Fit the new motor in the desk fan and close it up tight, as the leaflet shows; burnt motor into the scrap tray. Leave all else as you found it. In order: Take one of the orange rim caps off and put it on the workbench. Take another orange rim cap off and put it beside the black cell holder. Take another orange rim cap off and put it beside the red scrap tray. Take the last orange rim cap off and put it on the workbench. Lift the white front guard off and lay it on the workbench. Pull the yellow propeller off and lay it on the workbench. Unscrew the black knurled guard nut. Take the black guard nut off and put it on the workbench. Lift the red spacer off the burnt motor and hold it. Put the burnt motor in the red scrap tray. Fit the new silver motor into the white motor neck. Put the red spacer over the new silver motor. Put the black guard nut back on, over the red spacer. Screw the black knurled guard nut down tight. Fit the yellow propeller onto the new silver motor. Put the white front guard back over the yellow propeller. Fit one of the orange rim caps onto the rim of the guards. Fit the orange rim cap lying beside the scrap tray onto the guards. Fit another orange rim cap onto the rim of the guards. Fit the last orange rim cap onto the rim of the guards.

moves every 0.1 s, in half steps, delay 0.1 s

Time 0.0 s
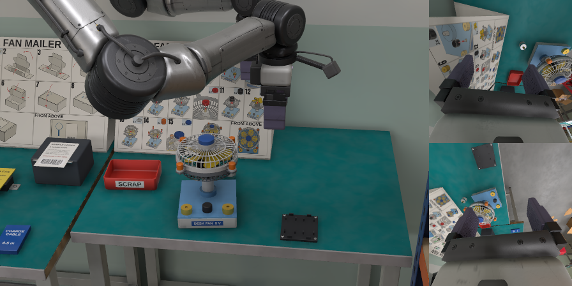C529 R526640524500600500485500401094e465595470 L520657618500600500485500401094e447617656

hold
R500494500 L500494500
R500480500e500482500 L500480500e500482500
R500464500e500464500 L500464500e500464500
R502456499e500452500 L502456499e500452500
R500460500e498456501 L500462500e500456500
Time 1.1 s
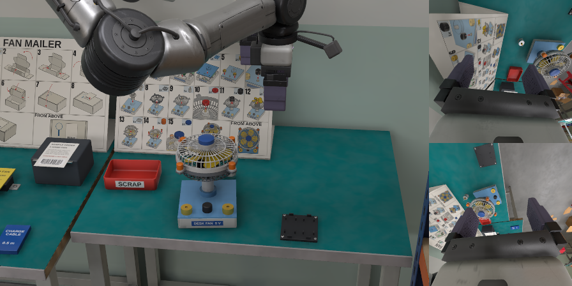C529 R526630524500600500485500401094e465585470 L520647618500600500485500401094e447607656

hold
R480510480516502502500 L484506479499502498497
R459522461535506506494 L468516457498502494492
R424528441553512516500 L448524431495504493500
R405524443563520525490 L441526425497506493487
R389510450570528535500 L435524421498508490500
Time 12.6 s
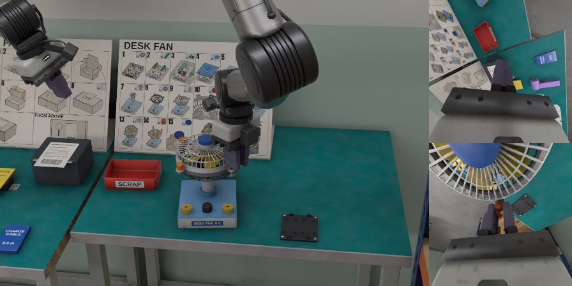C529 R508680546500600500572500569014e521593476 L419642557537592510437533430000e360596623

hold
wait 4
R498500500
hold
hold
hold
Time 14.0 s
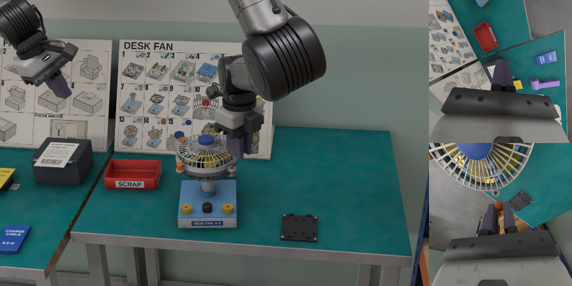C529 R511673547500600500572500569014e524591475 L419642557537592510437533430000e360596623

R586548539
R584566539
R583572536
R577578533
R573582533
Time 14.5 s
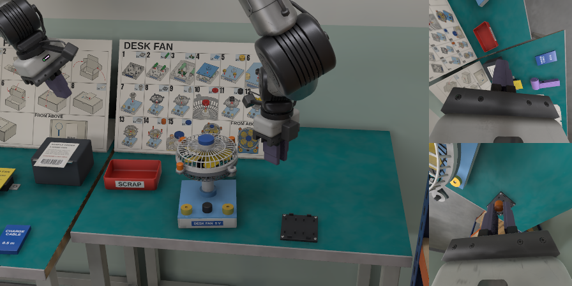C529 R532686557499600500572500569014e530595488 L419642557537592511437533430000e360596623

R568588529
R560590526
R547588521
R530580514
R513558505
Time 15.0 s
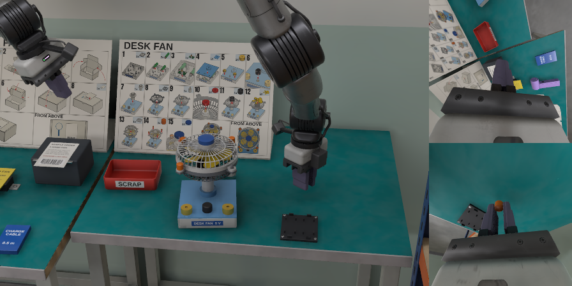C529 R548708564499600501572500569014e529602512 L419642557537592511437533430000e360596623

R504536501498500500514
hold
R500504500
R500500498500500498500
hold
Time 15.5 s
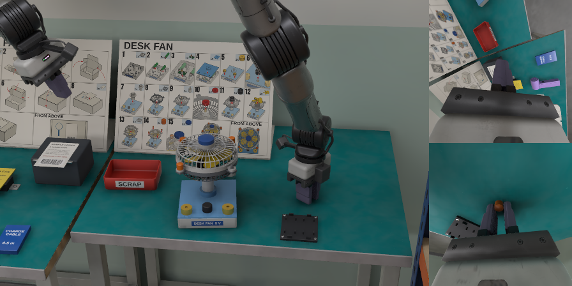C529 R550717565499600500572501569021e525604524 L419642557537592511437533430000e360596623

R500500500
hold
hold
R498474502500504500500
R491444502500510500500
R475416505500530500500
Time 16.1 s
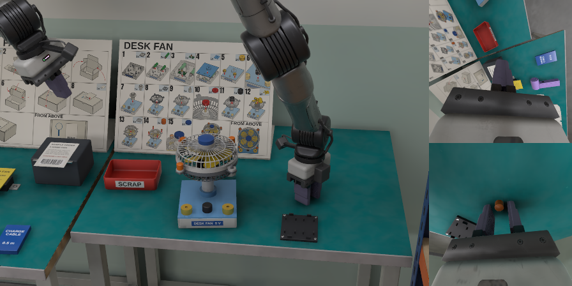C529 R550715565500600500573500568028e526604521 L419642558537592511437533430000e360596623

R450404515500550502500
R432400524500568502500
R426404524500580500500
R421410528500588500500
R417414529500592500500
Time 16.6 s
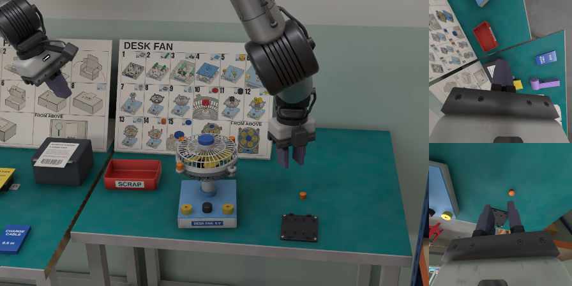C529 R538691569500600500596500529028e525602501 L419642557537592510437533430000e360596623

R413422530500592500500
R413432530500594500500
R415452530500592502500
R421474528500584502500
R444504518500560500500
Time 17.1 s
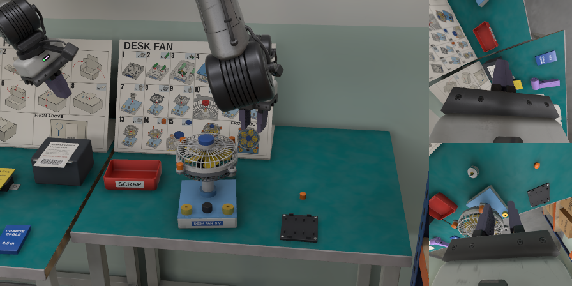C529 R517673576500600500587500451028e506608497 L419642557537592510437533430000e360596623

R468526510500534500500
R487526504500516500500
hold
hold
hold
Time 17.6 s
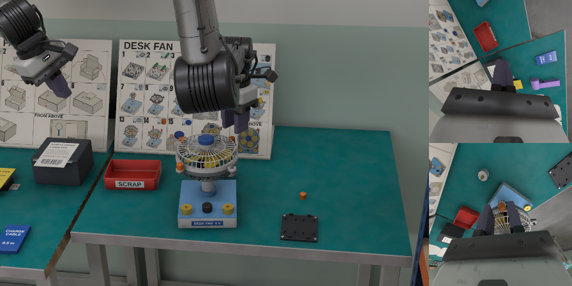C529 R509676579500600500568500427028e495611500 L419642557537592511437533430000e360596623

hold
R500514500
R502528500498498500500
R502536500
R502530502
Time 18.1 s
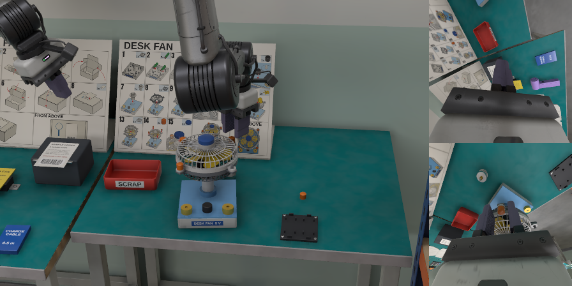C529 R509679579500600500569500428028e495611501 L419642557537592511437533430000e360596623

R500518500
hold
hold
R500500500500500500472
hold
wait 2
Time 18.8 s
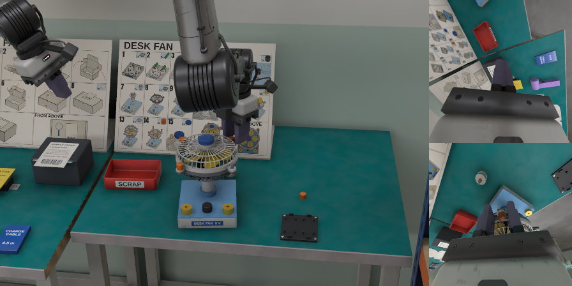C529 R509683579500600500569500428023e494612503 L419642557537592510437533430000e360596623

hold
hold
hold
R500494500
R500488500
R500480500
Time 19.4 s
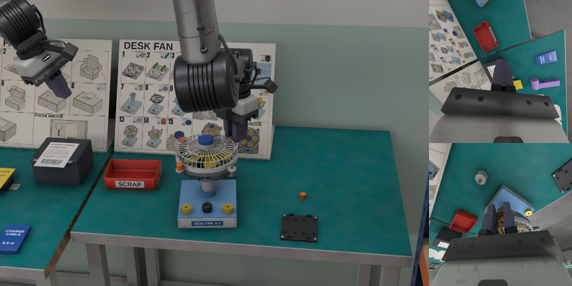C529 R509682579500600500569500428014e494612502 L419642557537592510437533430000e360596623

R500478498
R500486500
R500494500
hold
hold
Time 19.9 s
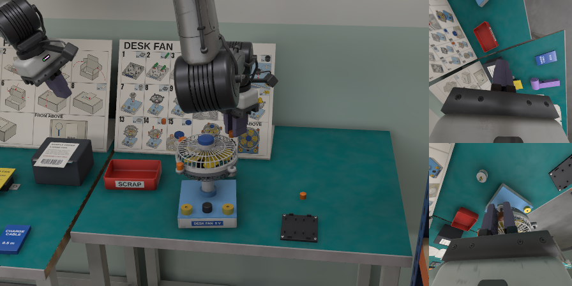C529 R509679579500600500569500428014e495611501 L419642557537592510437533430000e360596623

R505480497
R514462492e518494483
R536466483
R559490471
R575522461
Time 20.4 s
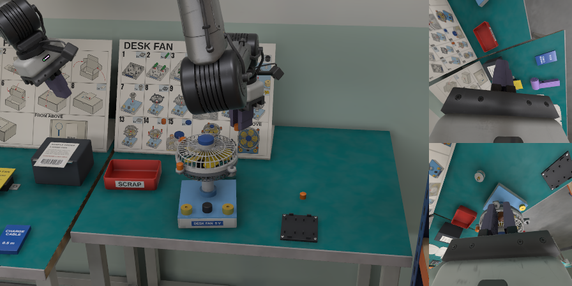C529 R514673576500600500569500428014e498610499 L419642557537592510437533430000e360596623

R582548457
R582566455
R577574458
R573580459
R568582462
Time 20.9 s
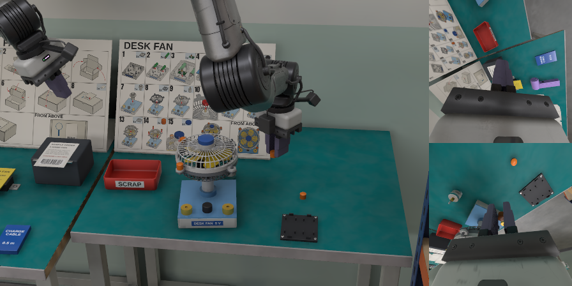C529 R534688566500600499569500428014e507608496 L419642557537592510437533430000e360596623

R564586465
R559588471
R543588478
R529580485
R512558492
